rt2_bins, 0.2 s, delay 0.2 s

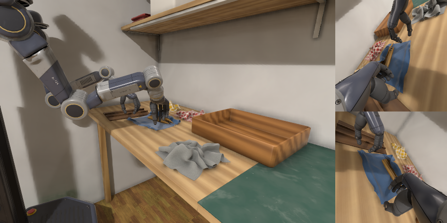R 545 -161 809, 1 1 -100, 60 80 1, 35, tips 15 22 124, 21 72 125, 4 71 125, -13 73 122, -27 74 109. L 475 37 810, 1 -1 -100, -87 49 -1, 34, tips 15 -22 125, 21 -72 126, 4 -71 125, -13 -73 122, -27 -74 109. Base. Camera 226 -893 1070, 44 86 -27, 89 -46 1

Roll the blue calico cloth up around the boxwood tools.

0 128 128 122 128 128 129 162 128 128 128 128 128 128 128 128 128 128 128 128 128 128 128 128 127 122 128 128 128 164 128 128 128 128 128 128 128 128 128 128 128 128 128 128 128 128 128 128
